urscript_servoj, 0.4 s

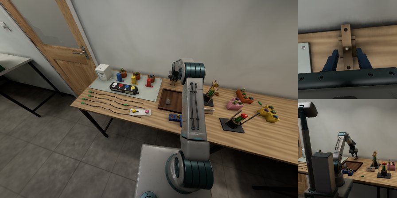R joints -3 55 -1 68 -6 33 16, 800 8 52, 41 -6 -91, -15 -99 0, 42. Torso joints 525. Base. Camera 1 159 682, 64 8 -77, 12 -99 0
servoj([-0.0454, 0.9591, -0.0214, 1.1822, -0.1100, 0.5787, 0.2713])
rq_move(156)
set_torso([0.525])
set_base([0.000, 0.000, 0.0000])

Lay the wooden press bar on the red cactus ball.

servoj([-0.0394, 1.0326, -0.0200, 1.1145, -0.1085, 0.5707, 0.2675])
set_base([0.000, 0.000, -0.0003])
